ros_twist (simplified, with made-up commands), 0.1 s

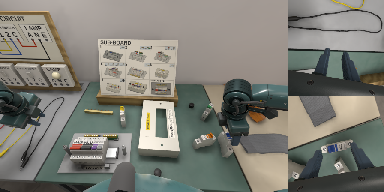R 329 -369 105, -9 -33 -94, -96 29 -1, 61. L 476 363 123, 34 11 -94, 92 -24 30, 27. Base. Head -7 43. Camera 112 -10 540, 73 -9 -68, -13 -99 0

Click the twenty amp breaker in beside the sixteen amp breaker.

right_twist: {linear: {x: 0.001, y: 0.000, z: -0.089}, angular: {x: 0.00, y: 0.00, z: 0.00}}
right_gripper: {position: 0.061}
left_twist: {linear: {x: 0.000, y: 0.000, z: 0.000}, angular: {x: 0.00, y: 0.00, z: 0.00}}
left_gripper: {position: 0.027}
cmd_vel: {linear: {x: 0.000, y: 0.000}, angular: {z: 0.00}}
head: {pan: 0.00, tilt: 0.00}
